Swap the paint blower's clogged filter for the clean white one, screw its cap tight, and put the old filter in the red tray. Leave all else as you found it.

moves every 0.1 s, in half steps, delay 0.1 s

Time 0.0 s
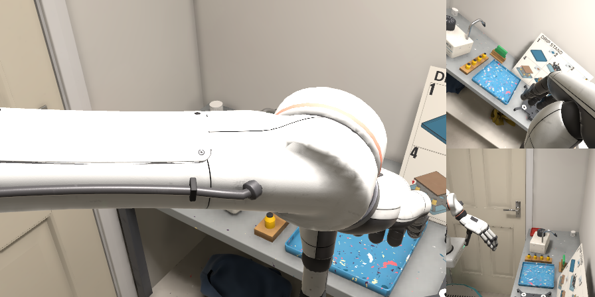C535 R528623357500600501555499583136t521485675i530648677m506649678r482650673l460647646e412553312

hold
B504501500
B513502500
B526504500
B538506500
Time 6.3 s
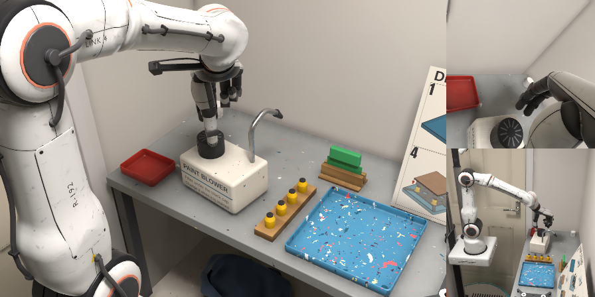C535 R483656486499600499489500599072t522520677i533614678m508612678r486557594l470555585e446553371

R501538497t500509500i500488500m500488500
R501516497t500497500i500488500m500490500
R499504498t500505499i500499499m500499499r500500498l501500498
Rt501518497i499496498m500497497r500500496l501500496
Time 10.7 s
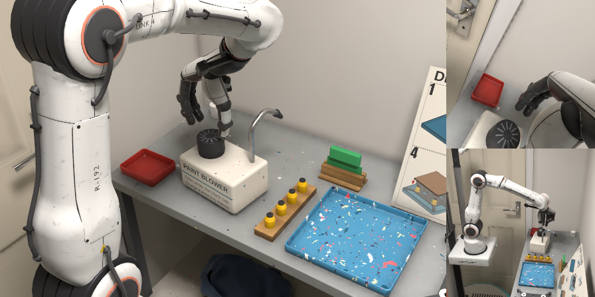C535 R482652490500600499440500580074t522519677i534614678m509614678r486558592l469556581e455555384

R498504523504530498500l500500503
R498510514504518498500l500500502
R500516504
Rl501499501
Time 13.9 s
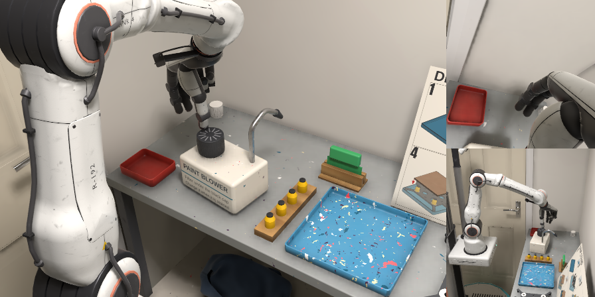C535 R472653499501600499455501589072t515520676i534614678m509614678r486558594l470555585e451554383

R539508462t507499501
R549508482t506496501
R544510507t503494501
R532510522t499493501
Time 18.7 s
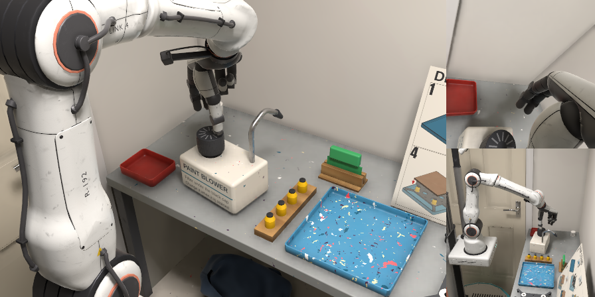C535 R483649494500600500479500598091t518510676i534621678m509622678r486558594l470555585e448553375

R501498484502538499500
R501500484501536497500
R501500484499536498500
R502500486499538498500
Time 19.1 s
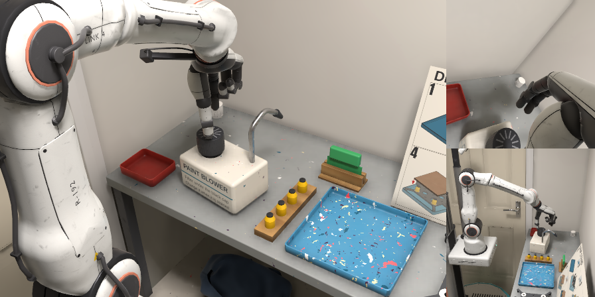C535 R483649491500600500508500600090t521511676i534622678m509622678r486558594l470555585e444553367

R502498486501538497500
R501500484501536497500
R501500484499536498500
R502500486499536498500
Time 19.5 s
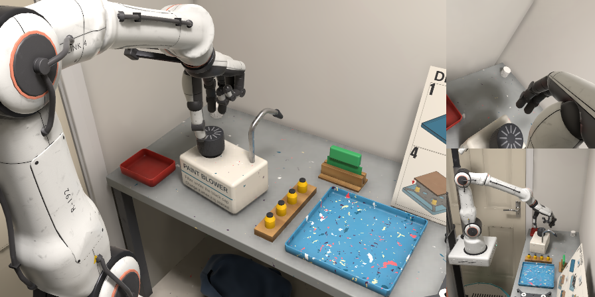C535 R483649488500600501533499595090t521511676i534622678m509622678r486558594l470555585e443553362

R503500487499532498500
R502500490499524498500
hold
hold
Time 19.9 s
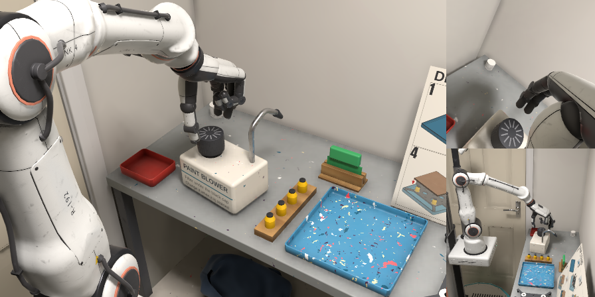C535 R483650486500600501554499584090t521511676i534622678m509622678r486558594l470555585e442553360

hold
hold
hold
R503498496
R502498495
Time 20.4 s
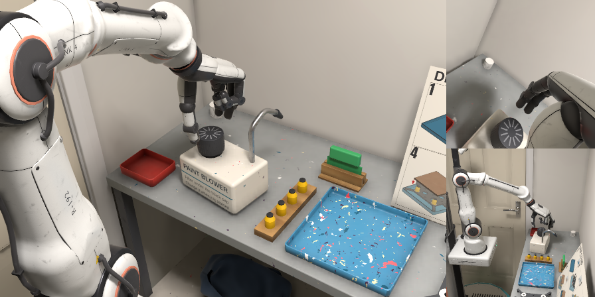C535 R483650485500600500555500584090t521511676i534622678m509622678r486558594l470555585e442553360

hold
R499500498
hold
R500504500t500504500i500497500m500497500
R500522500t500510500i500491500m500492500
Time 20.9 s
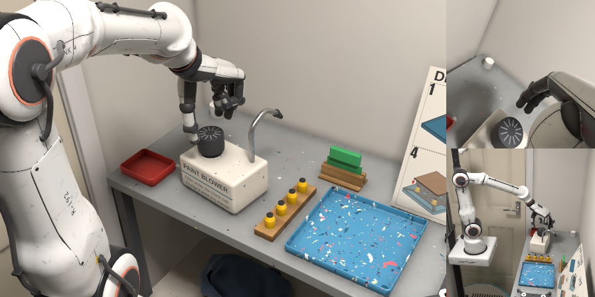C535 R483650485500600500555500584090t521511676i534622678m509622678r486558594l470555585e442553360

R499540498t500513500i500487500m500488500
R499540498t500512500i500488500m500488500
R499532498t500510500i500488500m500488500
R499518498t500509500i500488500m500488500
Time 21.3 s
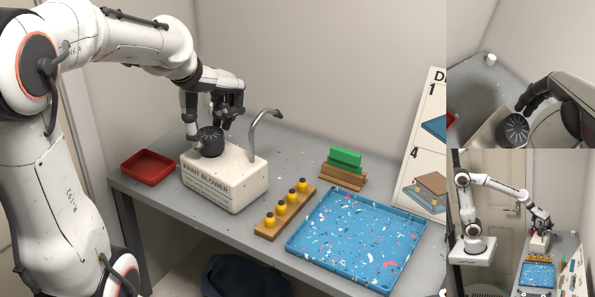C535 R483656485500600500555500584066t521523676i534609678m509610678r486558594l470555585e443553362

Rt500508500i500496500m500495500
Rt501502500i500499500m500498499
Rt502516497i499493498m500492497r500500497l500501497
Rt503529493i498485497m499485495r500500496l501500496
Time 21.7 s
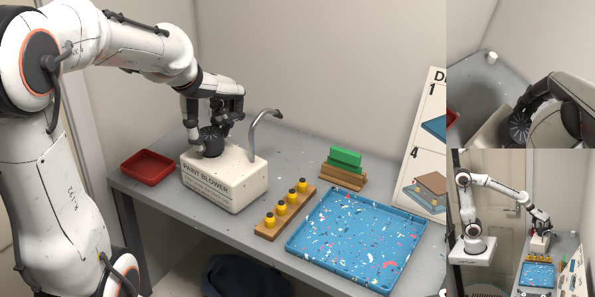C535 R483659485500600500555500584054t521528677i534603678m509604678r486558594l470555585e443553363

Rt503533491i498483496m499483494r500500496l501501496
R502498499500488500500t503535491i498480496m499480494r500500496l501501496
R502496499500476500500r500500496
R502496499500470500500r500500496l500501497
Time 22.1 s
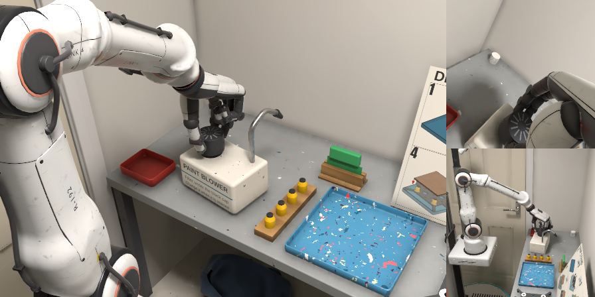C535 R483659485500600500549500587050t522530676i534602678m508602678r486557588l470557579e443553363

R501496497500466500500t502533491i498482496m500482495r500501496l500501497
R501496497501466502500t502532492i498483496m500484495r499501496l500501497
R501496497501466502500t501530492i498484496r499501496l500501497
R501496497499466503500t501529493m500485495r499501496l500501497
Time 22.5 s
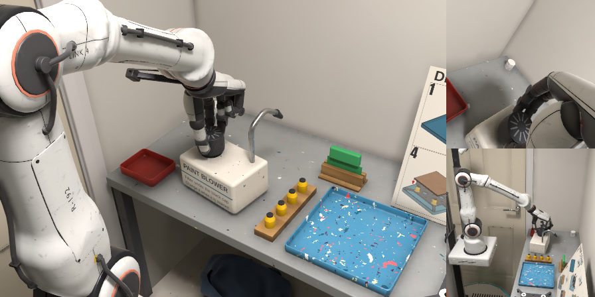C535 R483659485501600500523500597050t522530676i534601678m509601678r486558583l469558575e443553364

R499496498499464503500t501527493i498485496
R499496498501464502500t501527494i498486497r500502498l500501498
R501496497501462502500m500486496
R501496497499462503500r500502499
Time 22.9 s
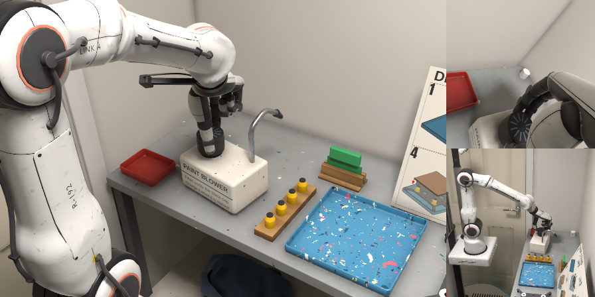C535 R483658485501600500495500600051t521529677i534601678m509601678r486560580l469559572e445553368

R501496497498464501500
R501496497500464500500
R501496497501464502500
R501496497499462503500
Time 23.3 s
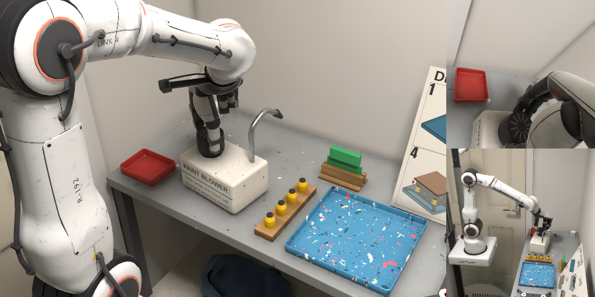C535 R483658485501600501471499596051t521529677i534601678m509602678r486561580l469560572e447553373

R499496498498462501500
R499496498498464501500
R501496497498464501500
R501496497498464501500
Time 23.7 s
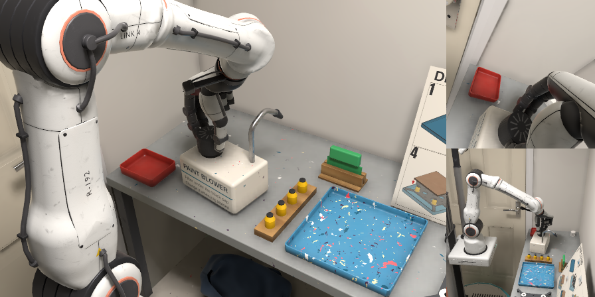C535 R483658485501600501442499582051t521529677i534601678m509601678r486561580l469560572e453554381

R501496497498462501500
R500500500496462502500
R500500500496464502500
R501500497498464501500
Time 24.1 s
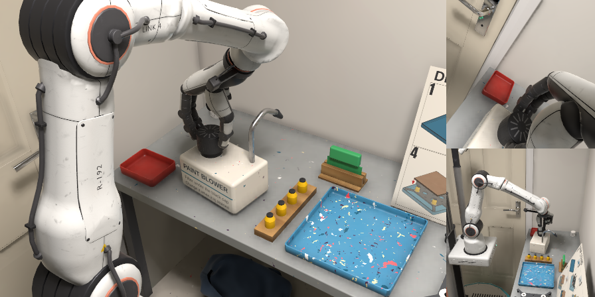C535 R483658485500600501424500564051t521529677i534601678m509601678r486561580l469560572e457555387

R501500497498464501500
R499500498498464501500
R499500498498464501500
R501500497498466501500
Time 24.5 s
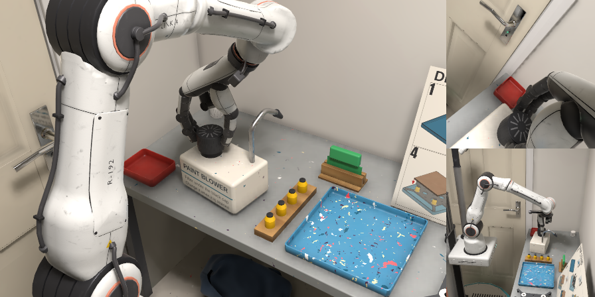C535 R483658485500600501409500541051t521529677i534601678m509601678r486561580l469560572e462558394

R501500497498470501500
R499500498498480501500
R499500498
hold
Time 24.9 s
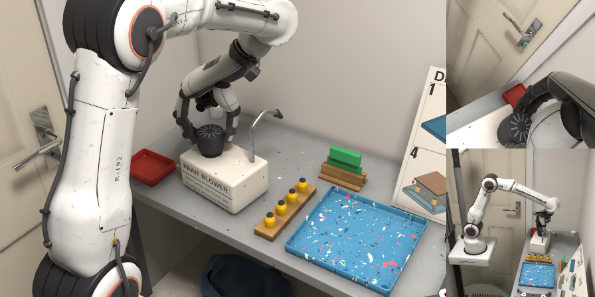C535 R483658485500600501403499523051t521529677i534601678m509601678r486561580l469560572e465560400

hold
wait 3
R499496498
hold
hold
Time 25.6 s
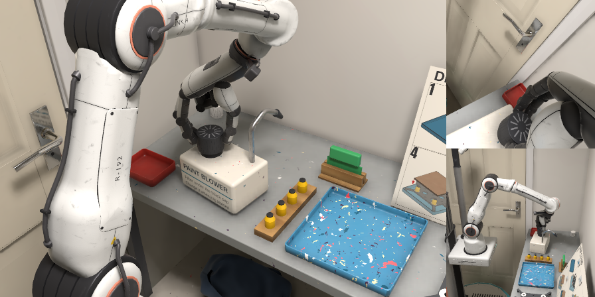C535 R483658485499600500403499523051t521529677i534601678m509601678r486561580l469560572e465560400

hold
R501482497
R501462497
R503442505500508500500
R508440520499516498500t503526494
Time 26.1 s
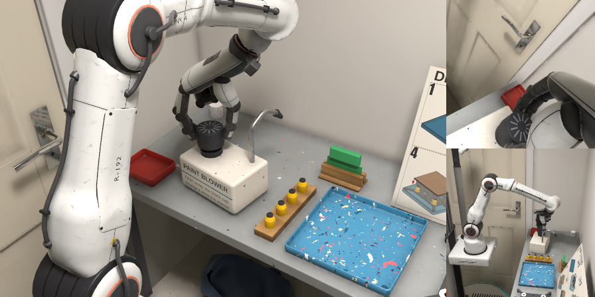C535 R483652486500600501403499524051t521529677i534601678m509601678r486561580l469560572e464560398

R520470553500520500500
R530510581500524500500
R536538592500526500500
R532546589502526499500
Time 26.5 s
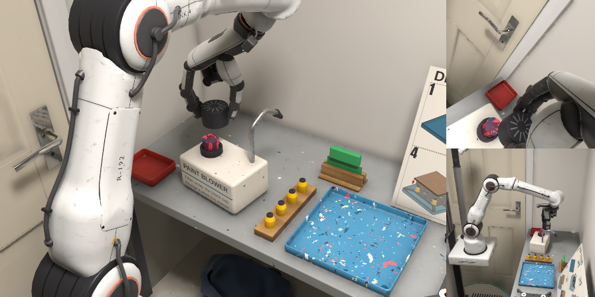C535 R488649499500600499408500540051t522529677i534601678m509601678r486561580l469560572e469565407

R527566570504528498500t502527493
R518586549504530498500
R509598522505528497500
R503600505505524497500t502529493i498485497m500486495
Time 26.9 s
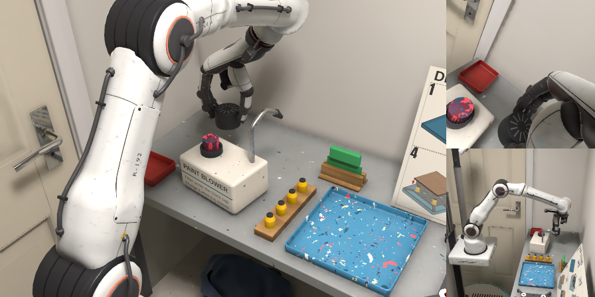C535 R493664513499600498419501558051t522529676i534601678m509601678r486561580l469560572e473571415

R501584497506520499500
R501562497506514499500t502530493m500485495
R500540496504508498500
R500526496
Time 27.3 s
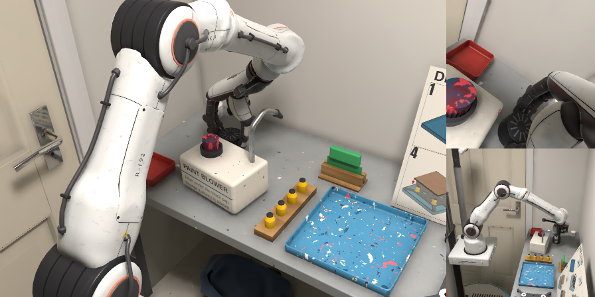C535 R493681514499600499427500568050t522529676i534601678m509601678r486561580l469560572e474572416

hold
hold
Rt501522496i499489498m500489497
Rt500508499i500496499m500496499
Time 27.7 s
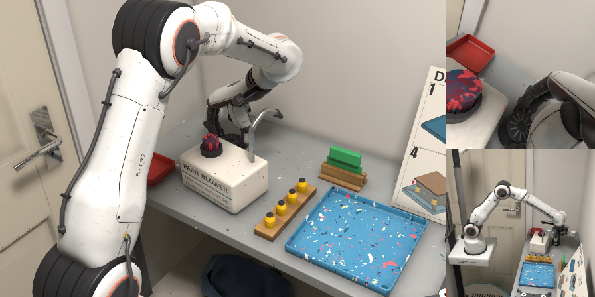C535 R493683514500600500427500569051t522529676i534601678m509601678r486561580l469560572e474572416

Rt500499500i500501500m500501500
Rt500499500i500502500
Rt500499500i499502500m500502500
R499496498t500498500i500502500m500502500
R499480498t500495500i500507500m500507500r500499502l500499502
R499458498t500492500i500509500m500509500r500498506
